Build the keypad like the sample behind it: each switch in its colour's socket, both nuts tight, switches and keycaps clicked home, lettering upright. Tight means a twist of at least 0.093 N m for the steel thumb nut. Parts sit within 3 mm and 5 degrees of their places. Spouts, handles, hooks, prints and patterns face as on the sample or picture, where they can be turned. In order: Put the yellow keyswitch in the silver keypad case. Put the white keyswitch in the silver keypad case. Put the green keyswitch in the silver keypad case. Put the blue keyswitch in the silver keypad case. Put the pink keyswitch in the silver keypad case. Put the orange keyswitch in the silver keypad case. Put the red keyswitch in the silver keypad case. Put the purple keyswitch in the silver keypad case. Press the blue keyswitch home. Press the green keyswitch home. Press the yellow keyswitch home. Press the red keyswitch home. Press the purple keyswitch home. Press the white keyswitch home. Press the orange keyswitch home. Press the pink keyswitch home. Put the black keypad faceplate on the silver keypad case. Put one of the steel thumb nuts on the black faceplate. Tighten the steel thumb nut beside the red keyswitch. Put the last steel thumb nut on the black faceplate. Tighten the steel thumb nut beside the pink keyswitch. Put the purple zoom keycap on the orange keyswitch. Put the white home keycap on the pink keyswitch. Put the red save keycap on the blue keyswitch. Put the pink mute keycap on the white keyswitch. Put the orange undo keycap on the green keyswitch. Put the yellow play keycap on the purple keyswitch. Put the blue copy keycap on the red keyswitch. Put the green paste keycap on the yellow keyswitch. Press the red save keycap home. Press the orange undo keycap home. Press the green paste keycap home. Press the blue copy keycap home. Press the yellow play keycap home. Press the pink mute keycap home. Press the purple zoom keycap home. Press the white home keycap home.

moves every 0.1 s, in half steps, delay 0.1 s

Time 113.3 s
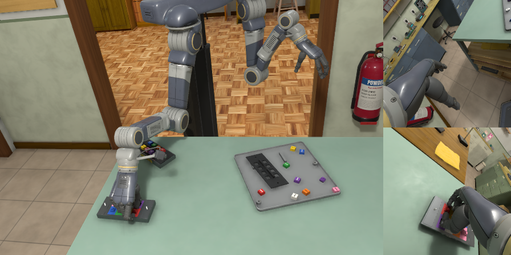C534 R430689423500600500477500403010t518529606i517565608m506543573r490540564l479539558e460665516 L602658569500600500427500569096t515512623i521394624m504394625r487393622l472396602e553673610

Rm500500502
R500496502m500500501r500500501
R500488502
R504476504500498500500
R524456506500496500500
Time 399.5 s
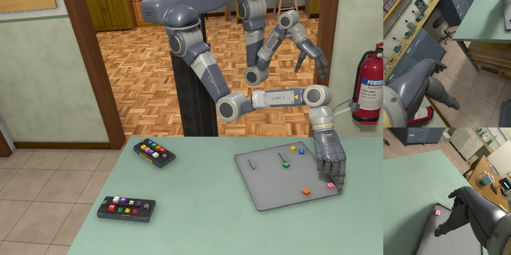C534 R582677436500600500509500400060t515495625i515596626m506543575r490540566l479539559e515649503 L602658569500600500427500569096t515512623i521394624m504394625r487393622l472396602e553673610

R498496502t500509496i500489489
R498498502500498500500t500511490i501487483
Rt500512483i501489487
R498498500498498500500t500509486i501490493
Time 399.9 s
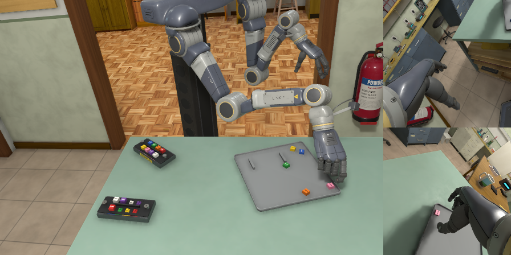C534 R582677436500600500510500401037t516509619i516579612m506543575r490540566l479539559e515650503 L602658569500600500427500569096t515512623i521394624m504394625r487393622l472396602e553673610

Rt501511491i501490498
R498500502500498500500t501511497i501490500
Rt501510499i500495500
R498498500500498500500i500499500
